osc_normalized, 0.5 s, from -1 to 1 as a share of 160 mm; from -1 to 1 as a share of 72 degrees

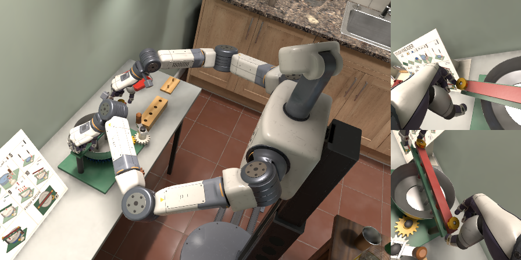R 669 -87 192, 0 0 -100, 81 59 0, 32, tips 15 14 125, 15 79 125, 6 44 74, -10 40 66, -22 39 60. L 665 186 191, 0 0 -100, -80 -59 0, 31, tips 15 -15 125, 15 -79 125, 6 -43 74, -10 -41 66, -21 -39 60. Base. Camera 154 828 1227, 14 -66 -74, -91 -38 17

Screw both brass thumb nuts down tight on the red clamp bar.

[0.001, -0.002, 0.001, 0.000, 0.000, 0.000, 0.33, 0.000, 0.000, 0.000, 0.000, 0.000, 0.000, 0.000, 0.000, 0.000, 0.000, 0.000, 0.000, 0.000, 0.000, 0.000, 0.090, -0.021, -0.001, 0.000, 0.000, 0.000, 0.34, 0.000, 0.000, 0.000, 0.000, 0.000, 0.000, 0.000, 0.000, 0.000, 0.000, 0.000, 0.000, 0.000, 0.000, 0.000, 0.000, 0.000, 0.000]
